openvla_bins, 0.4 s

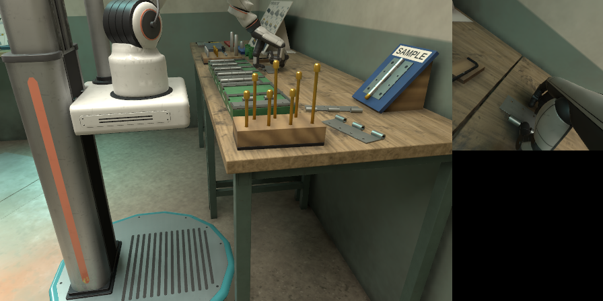R 193 -354 1423, 2 89 45, 100 -6 8, 25, tips 24 34 155, 24 99 156, 9 62 106, -14 57 94, -30 56 84. Base. Camera 1118, -2 -90 -43

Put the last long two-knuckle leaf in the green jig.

128 130 129 128 128 128 39 129 132 128 128 127 128 128 128 128 128 128 128 128 128 128 128 128 128
